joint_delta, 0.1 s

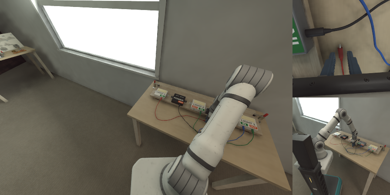R joints 42 45 102 0 33 78, 460 -366 830, 0 0 -100, -86 51 1, 25. Torso joints 516. Base. Camera 6 148 1551, 71 -2 -70, -2 -100 0

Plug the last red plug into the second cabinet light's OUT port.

R500517498501485499500
